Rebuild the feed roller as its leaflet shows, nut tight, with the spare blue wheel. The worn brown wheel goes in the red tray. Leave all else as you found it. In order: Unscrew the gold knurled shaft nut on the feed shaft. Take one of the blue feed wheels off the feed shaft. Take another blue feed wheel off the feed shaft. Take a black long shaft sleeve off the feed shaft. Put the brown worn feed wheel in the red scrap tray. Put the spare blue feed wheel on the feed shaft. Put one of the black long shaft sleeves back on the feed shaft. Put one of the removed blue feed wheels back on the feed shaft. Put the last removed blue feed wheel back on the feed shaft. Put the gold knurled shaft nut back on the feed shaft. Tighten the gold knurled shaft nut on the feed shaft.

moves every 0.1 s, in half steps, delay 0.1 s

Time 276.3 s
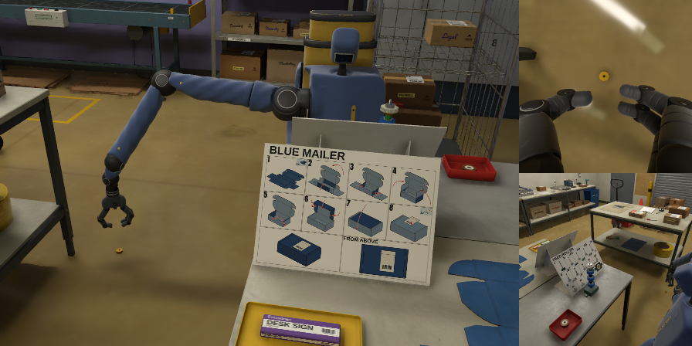C528 R337846757500600500593500537040t500468658i515530660m485531660e401675797

R500542500e499554493
R500542500e499556493
R502536501e498552495
R500528500e499546497
R500524500e499540497
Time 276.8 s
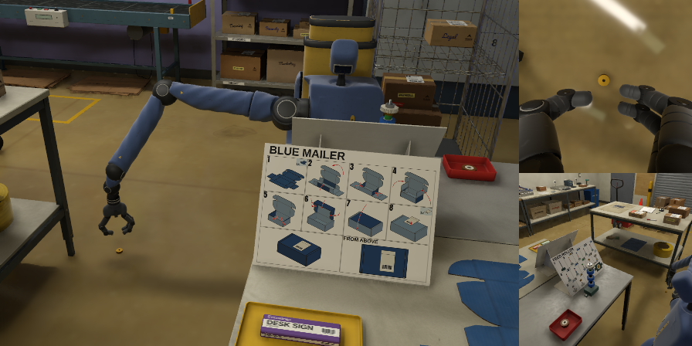C528 R337857757500600500593500537040t500468658i515530660m485531660e401686797

R502518501e498534495
R501510498
hold
hold
hold
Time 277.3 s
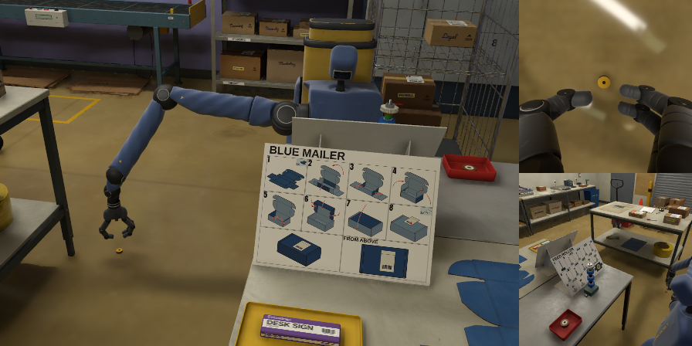C528 R337861757500600500593500537040t500468658i515530660m485531660e401691798

R500516500
R498534499
R496554498
R495562497
R497562496
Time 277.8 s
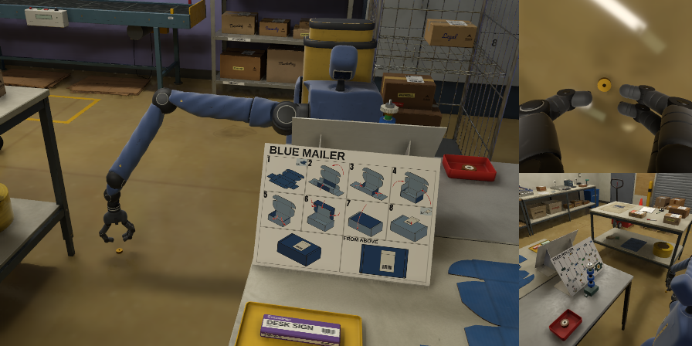C528 R336868757500600500593500537040t500468658i515530660m485531660e400696794

R501550498
R500536500
R499526502
R500514500
hold
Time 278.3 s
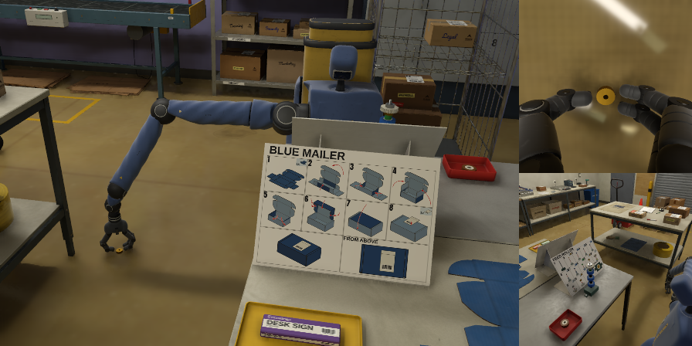C528 R336881756500600500593500537040t500468658i515530660m485531660e399705787

hold
hold
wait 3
R499496497
hold
hold
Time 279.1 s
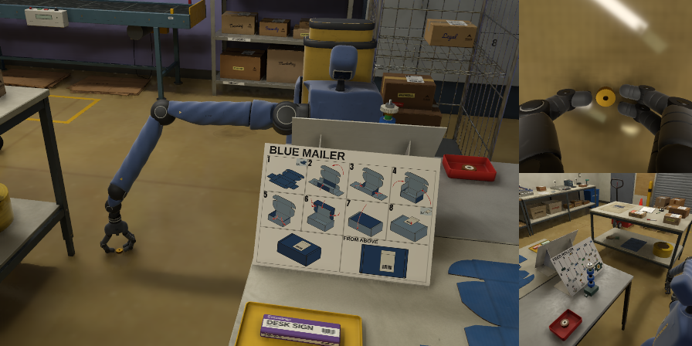C528 R336882756500600500593500537040t500468658i515530660m485531660e399706787

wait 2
R500500500
R500502500
R500502500
R500502500
R500502500
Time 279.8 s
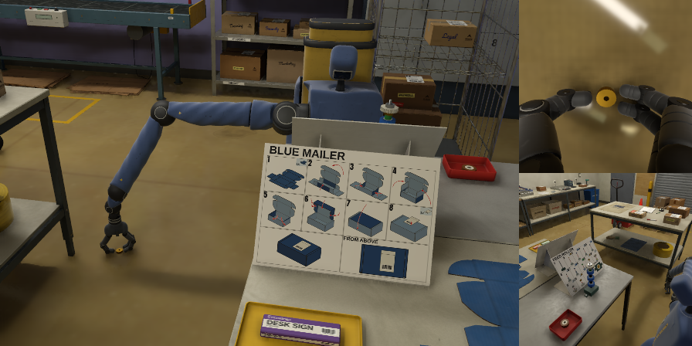C528 R336882756500600500593500537040t500468658i515530660m485531660e399707786

R500504500
R500502500
R500496500
hold
hold
hold
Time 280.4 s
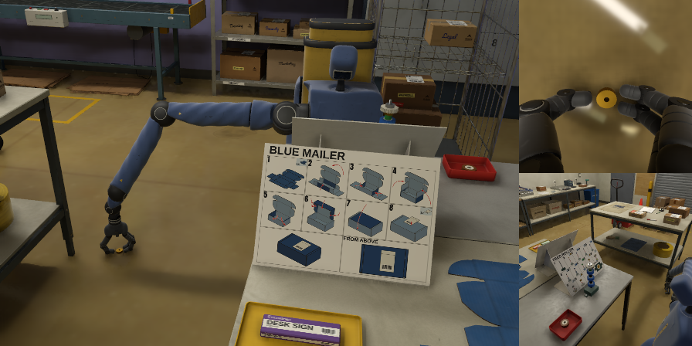C528 R336883756500600500593500537040t500468658i515530660m485531660e399707786

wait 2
Rt500503500i500497500m500497500
Rt500512500i500488500m500489500
Ri500488500m500488500
Rt500510500i500489500m500489500
Rt500495500i500499500m500499500
Rt500497499i500499499m500499499
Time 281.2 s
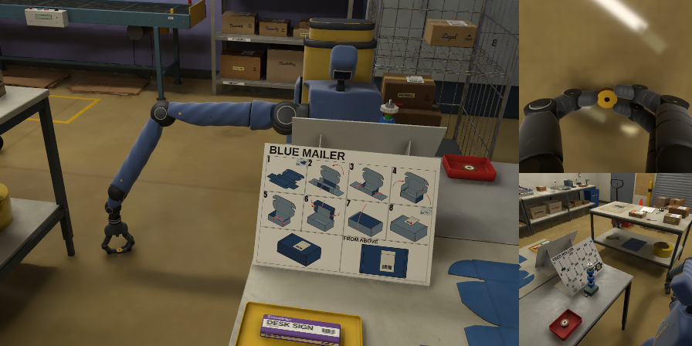C528 R336883756500600500593500537022t500477660i515521661m485522661e399707786

Rt500499498i500498498m500499498
R500498500
Rt500503499i500496499m500496499
R500498500
hold
R500498500t500503499
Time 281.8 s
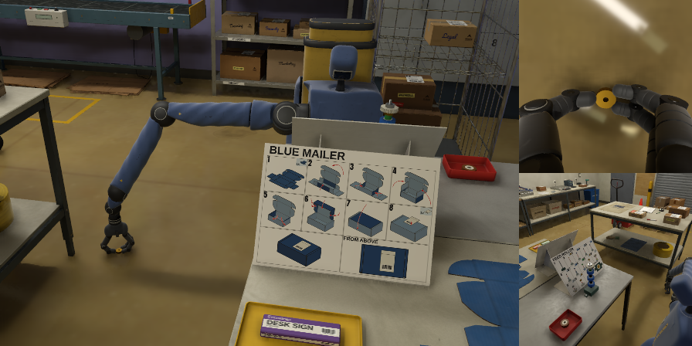C528 R336883756500600500593500537023t500475658i515519660m485520660e399707786

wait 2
R500492500
R500486500
R500478500
R500470500
R500454500
R500442500
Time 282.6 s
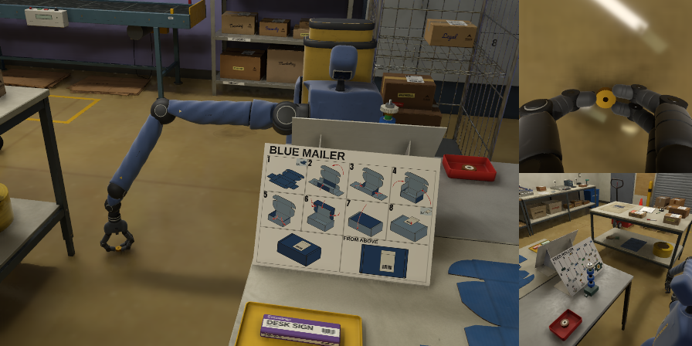C528 R336879756500600500593500537023t500475658i515519660m485520660e399705788

R500432500
R501434498
R500442500
R500456500
R500474500
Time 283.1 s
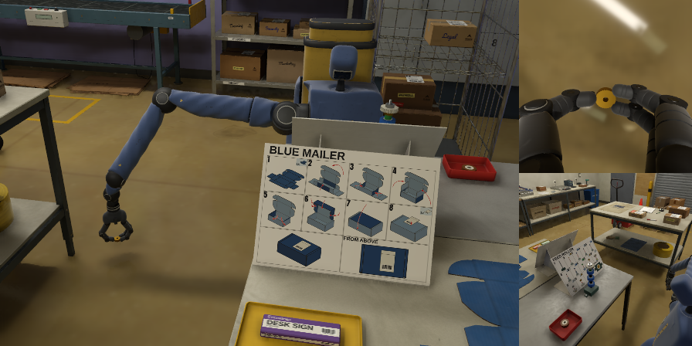C528 R336864756500600500593500537023t500475658i515519660m485520660e400694794

hold
hold
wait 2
R500492500
R500486500e498502495
R500480500e498496495
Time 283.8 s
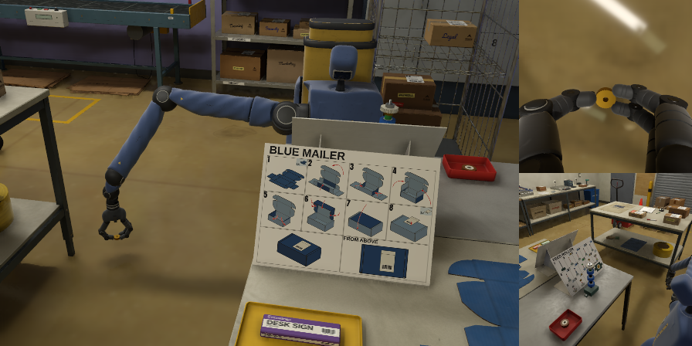C528 R336862756500600500593500537023t500475658i515519660m485520660e401692796

R500472500e498488495
R502468501e498482495
R501460503e498474495
R499454502e498470495
R500448500e498466495
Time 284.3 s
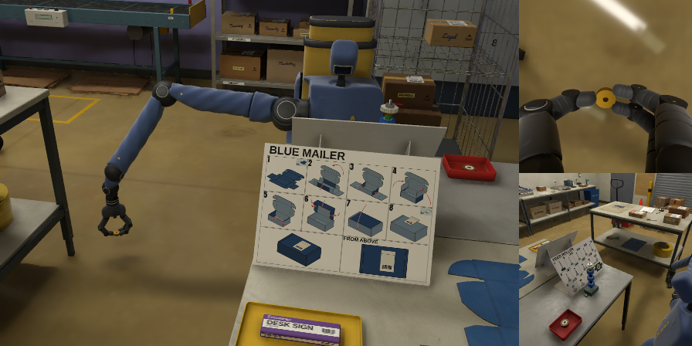C528 R336855756500600500593500537023t500475658i515519660m485520660e401686796

R501446498e498462495
R500446500e498462495
R500448500e497462492
R500450500e497464492
R502448501e497462492
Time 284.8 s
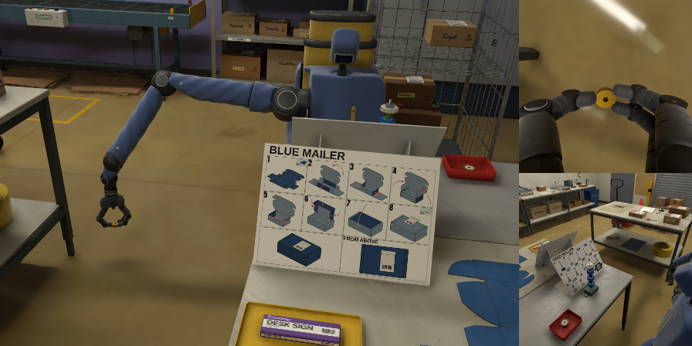C528 R335843756500600500593500537023t500475658i515519660m485520660e401673797

R500446500e498460495
R500448500e497462492
R500450500e497464492
R502450501e497464492
R502448501e497464492
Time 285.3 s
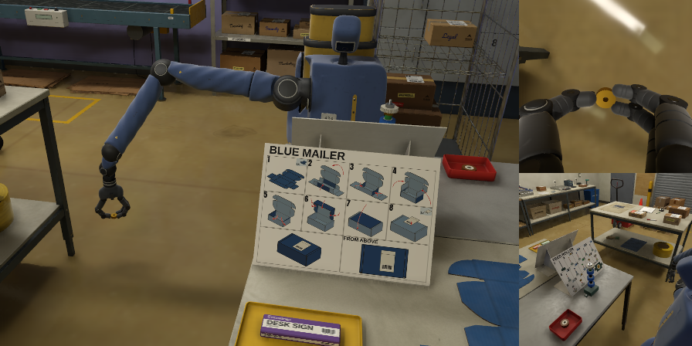C528 R335830756500600500593500537023t500475658i515519660m485520660e401661797

R500448500e497464492
R500448500e497464492
R500448500e497462492
R502448501e497462492
R502450501e497464492
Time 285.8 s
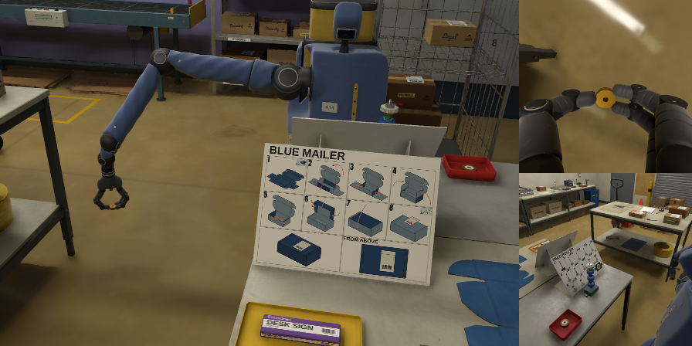C528 R335817756500600500593500537023t500475658i515519660m485520660e401648797

R502450501e497464492
R500448500e497464492
R500446500e497464492
R500446500e497464492
R502448501e497464492
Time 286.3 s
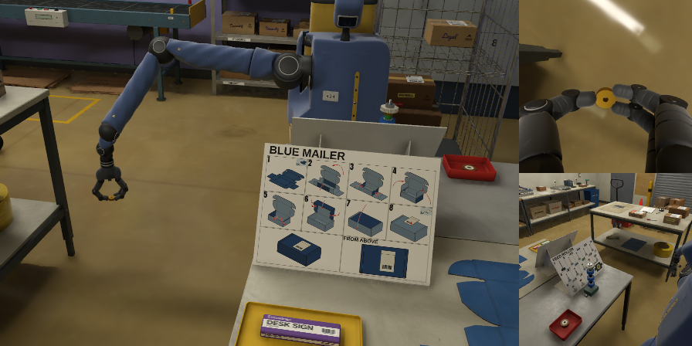C528 R335805756500600500593500537023t500475658i515519660m485520660e401635797

R502448501e497464492
R502448501e497462492
R500450500e498464490
R500454500e498470490
R502462501e497478492
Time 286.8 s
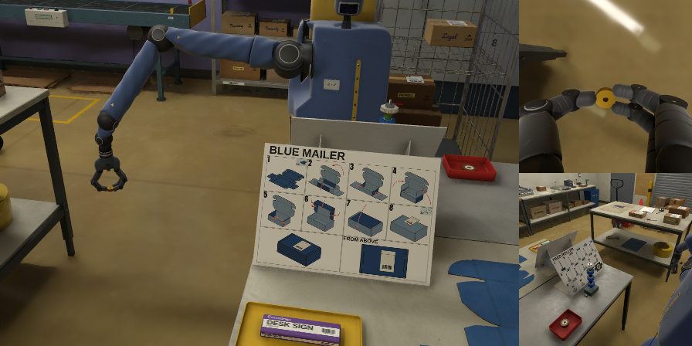C528 R335792756500600500593500537023t500475658i515519660m485520660e401623797

R502460501e497476492
R503456499e497472492
R502456501e497472492
R502454501e497470492
R500452500e496468489
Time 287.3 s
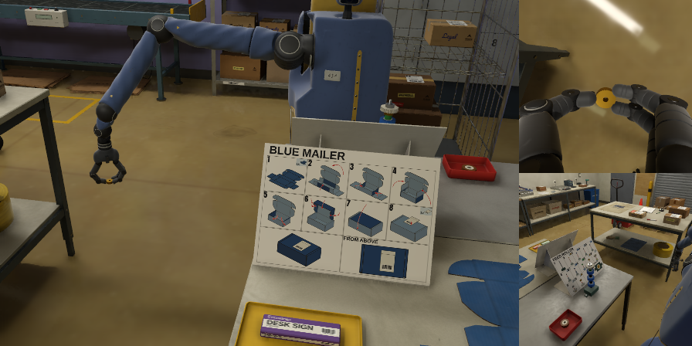C528 R336783756500600500593500537023t500475658i515519660m485520660e401613797

R500448500e498464490
R502454501e497470492
R501454503e497470492
R500454500e496470489
R500456500e497470487
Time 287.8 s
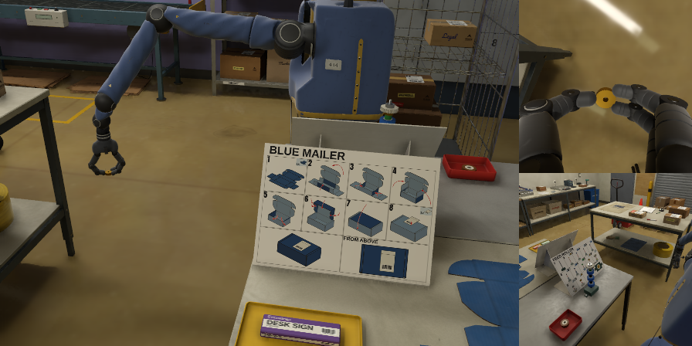C528 R336771756500600500593500537023t500475658i515519660m485520660e401602797

R503464499e496478489
R504470502e496482489
R502474501e497490492
R502482501e498496490
hold
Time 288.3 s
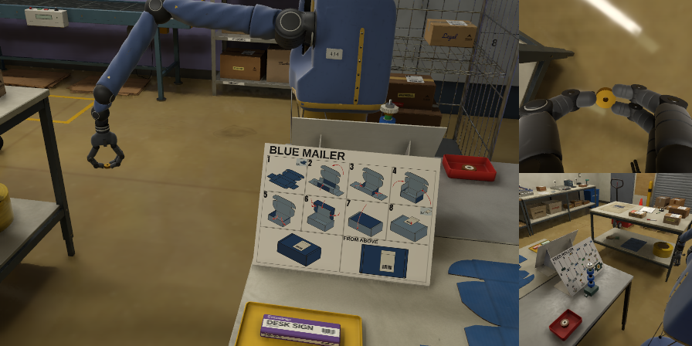C528 R335763756500600500593500537023t500475658i515519660m485520660e401593796

hold
hold
hold
B500502506
B501505517
B501510529
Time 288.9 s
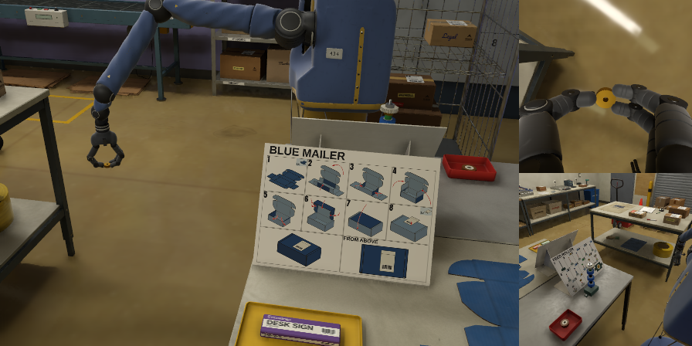C528 R336762754500600500593500537023t500475658i515519660m485520660e401592795

B501514541
B501517553
B501520563
B501523570
B502525576
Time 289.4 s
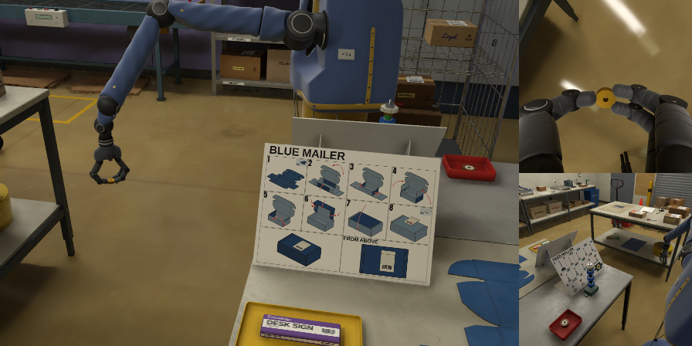C528 R353762712500600500586500552023t500475658i515519660m485520660e410592763

B502526580
B502526580
B501526578
B501524574
Rt500503500i500496498 B501522569
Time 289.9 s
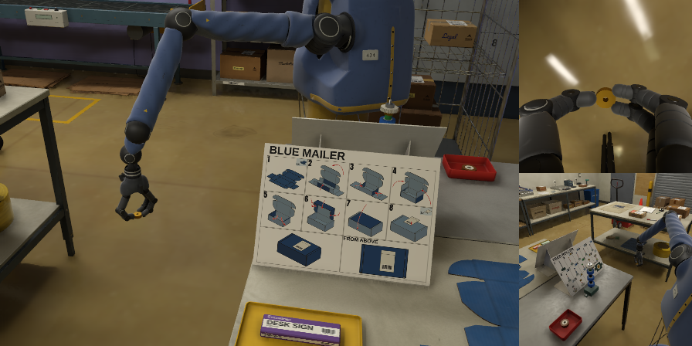C528 R397762646500600500568500573023t500475658i515519660m485520660e439592711

B502520560
B502517550
B501512538
B500508525
B500504512
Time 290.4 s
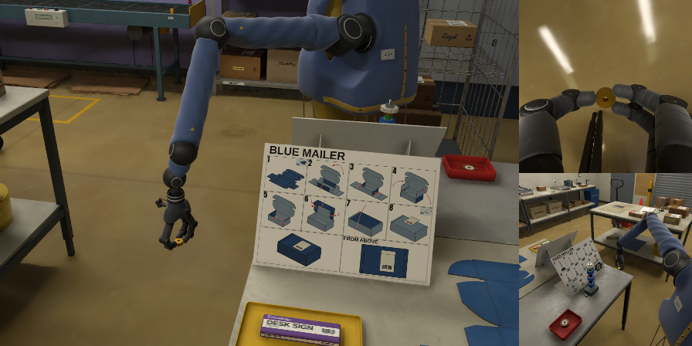C528 R440762608500600500552500586023t500474659i515519660m485520660e467592680

hold
hold
hold
hold
hold
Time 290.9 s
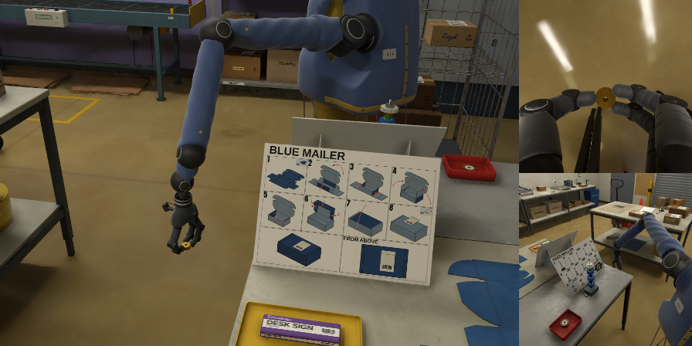C528 R445763605500600500550500587023t500474659i515519660m485520660e471592677

hold
hold
hold
hold
R506476505
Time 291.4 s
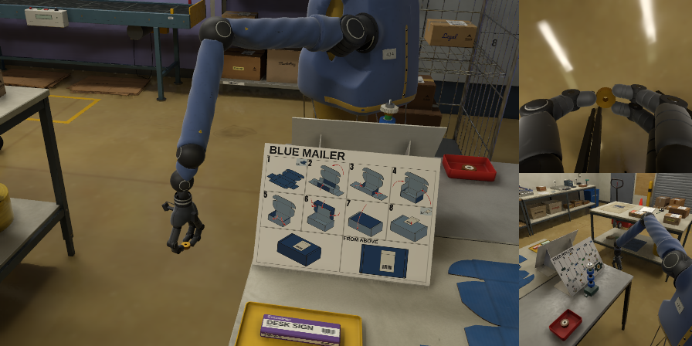C528 R445762605500600500550500587023t500474659i515519660m485520660e470592677

R514452512
R521422517
R530404521
R530392524
R533388523e491438549
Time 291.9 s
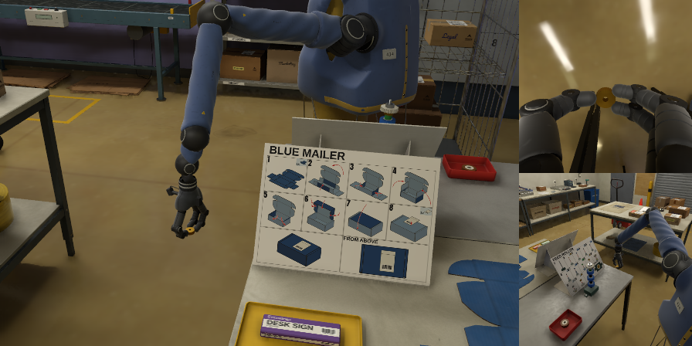C528 R449746609499600500550501587023t500474659i515519660m485520660e468581685

R535388524e493442550
R535386524e496442549
R533386523
R533386523
R535388524
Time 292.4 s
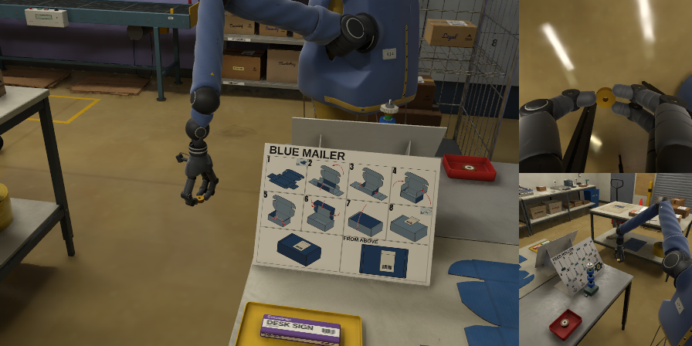C528 R458717615499600499550501586023t500474659i515519660m485520660e467562700

R535388524
R535386524e509450545
R538386523
R543390521
R550392521t500503498i500497498m500498500
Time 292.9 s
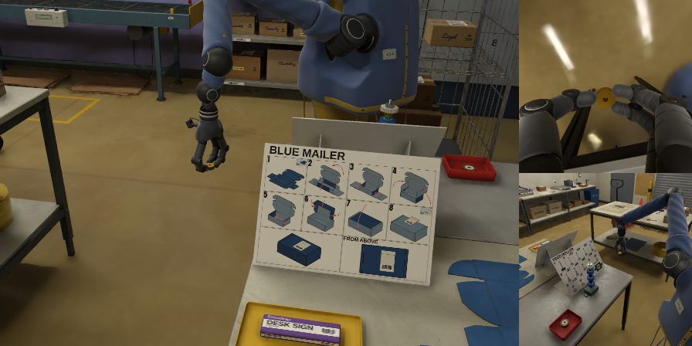C528 R467689621499600499550501586023t500474659i515519660m485520660e469545715

R555396521
R560398519
R568402516e517464524
R573406514e517468520
R579412513e518470513
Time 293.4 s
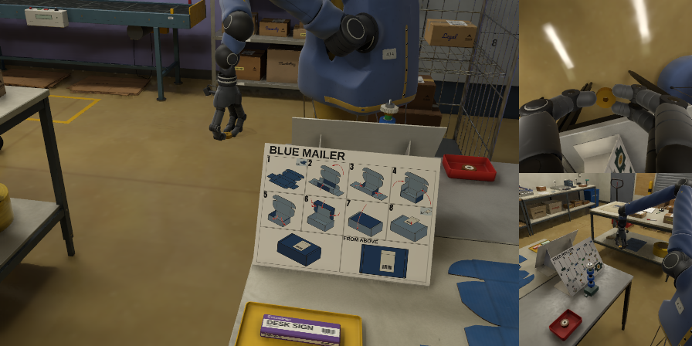C528 R482663625499600499550501586023t500475658i515519660m485520661e475531726

R587416510e519472507
R595424507
R597430506
R601436504
R606442502
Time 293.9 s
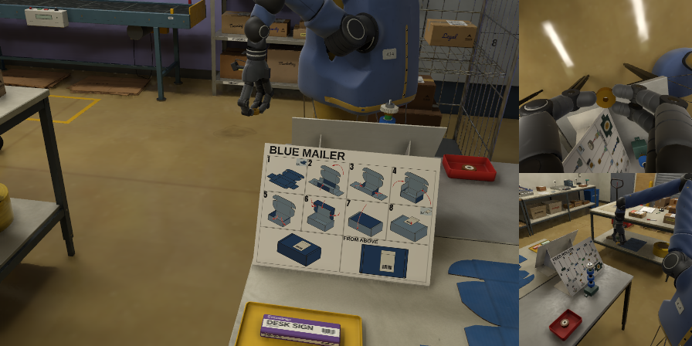C528 R504643627499600499550501586023t500475658i515519660m485521661e480522731

R609450501
R613454498
R614460496
R616464496
R617468494
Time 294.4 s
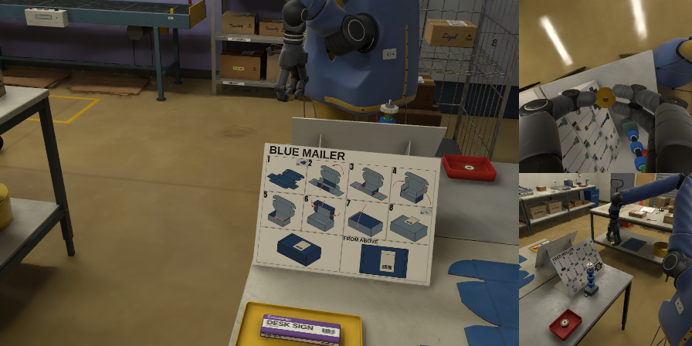C528 R532631627499600499550501586023t500475658i515519660m485521661e485517725

R617468494
R614466495
R615466497
R617468498
R616468496
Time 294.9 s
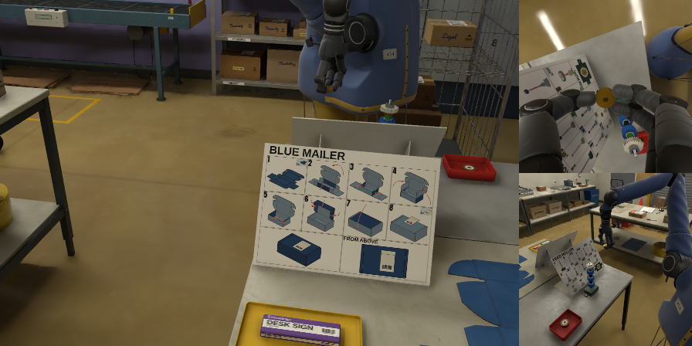C528 R562623625499600500550501586023t500475658i515519660m485521661e493513711

R616468496e553474444
R614468496502502496500
R609476496
R603484496e530516426
R593494493e525524423
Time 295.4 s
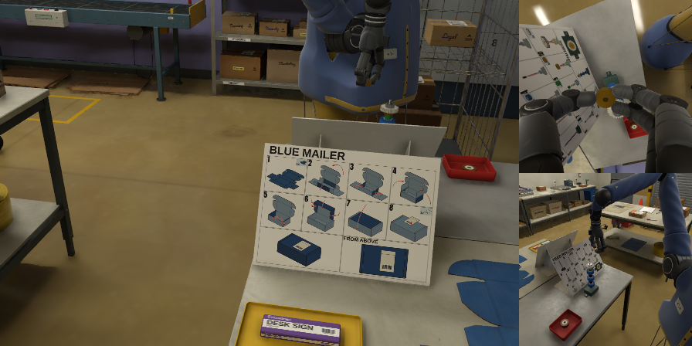C528 R590617623498600500551501586023t500475658i515519660m485521661e509504697

R582502492e533512438
R567504496
R549504500
R526500502
hold
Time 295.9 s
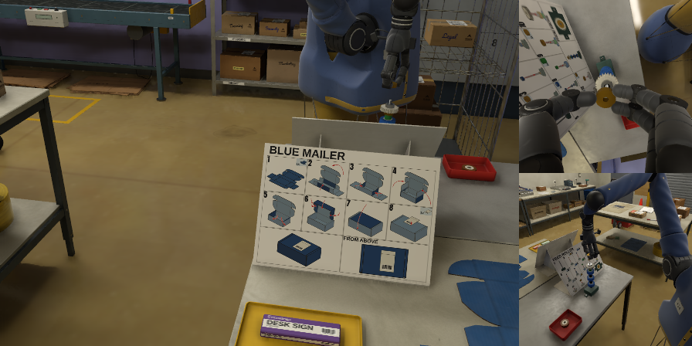C528 R608618621499600500551500586023t500475658i515519660m485521661e519505683

hold
hold
hold
hold
Ri500497499m500497498
R502498505
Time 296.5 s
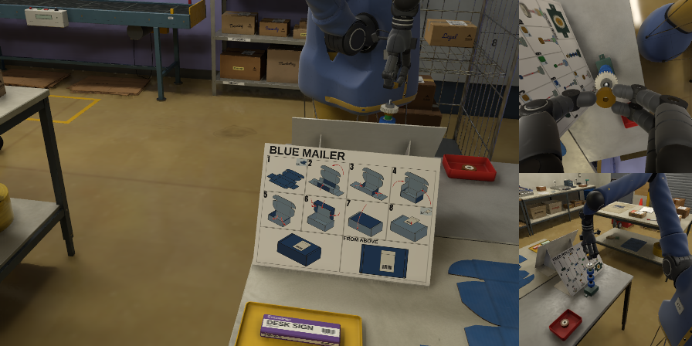C528 R608618621500600500551500586023t500475658i515519660m485521661e519505683

hold
hold
hold
R501514503
R500532504
R500540504
